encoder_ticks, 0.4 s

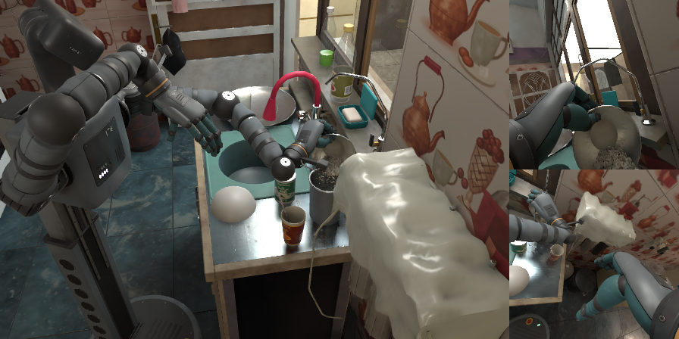R joints 141 9 -89 110 -76 89 -79, 318 62 1205, 0 0 -100, 100 0 0, 96, tips 15 -12 123, 21 106 124, 4 106 125, -13 107 122, -28 104 102. L joints 76 32 -96 69 -3 -111 127, 593 374 1059, 46 72 -52, 8 -62 -78, 0, tips 15 -42 124, 22 -52 126, 3 -52 124, -12 -46 121, -27 -49 110. Torso joints 770. Camera 700 -629 1763, -25 73 -64, 95 30 -3
3648,2154,1039,3301,1180,3057,1147,96,15,-12,123,21,106,124,4,106,125,-13,107,122,-28,104,102,2918,2407,951,2832,2011,790,3491,0,15,-42,124,22,-52,126,3,-52,124,-12,-46,121,-27,-49,110,770

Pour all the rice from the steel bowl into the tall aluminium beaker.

3648,2154,1039,3301,1180,3057,1148,96,15,-12,123,21,106,124,4,106,125,-13,107,122,-28,104,102,2911,2370,881,2797,1941,781,3441,0,21,-79,102,19,-28,113,5,-40,117,-12,-46,121,-27,-49,110,770
